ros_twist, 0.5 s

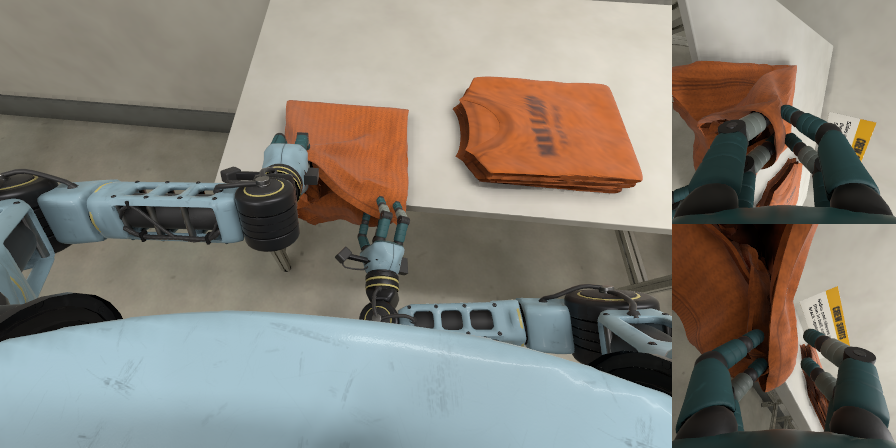R 395 -58 831, 100 3 -8, 9 -37 92, 40, tips 18 -28 131, 19 28 131, -19 27 131, -19 -28 131. L 441 112 946, 83 6 -56, 56 3 83, 0, tips 19 2 131, 19 -10 133, -19 -8 134, -19 8 133. Base. Head 6 66. Camera 112 6 1392, 40 4 -91, 10 -99 0

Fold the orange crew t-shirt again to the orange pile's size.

right_twist: {linear: {x: 0.011, y: 0.001, z: 0.004}, angular: {x: 0.00, y: 0.00, z: 0.00}}
right_gripper: {position: 0.020}
right_thumb: {thumb_x: 0.000, thumb_y: 0.024, thumb_z: 0.000}
right_index: {index_x: 0.000, index_y: -0.019, index_z: 0.000}
right_middle: {middle_x: 0.000, middle_y: -0.023, middle_z: 0.000}
right_ring: {ring_x: 0.000, ring_y: 0.018, ring_z: 0.000}
left_twist: {linear: {x: 0.000, y: 0.000, z: 0.000}, angular: {x: 0.00, y: 0.00, z: 0.00}}
left_gripper: {position: 0.000}
left_thumb: {thumb_x: 0.000, thumb_y: 0.000, thumb_z: 0.000}
left_index: {index_x: 0.000, index_y: 0.000, index_z: 0.000}
left_middle: {middle_x: 0.000, middle_y: 0.000, middle_z: 0.000}
left_ring: {ring_x: 0.000, ring_y: 0.000, ring_z: 0.000}
cmd_vel: {linear: {x: 0.000, y: 0.000}, angular: {z: 0.000}}
head: {pan: 0.00, tilt: 0.00}
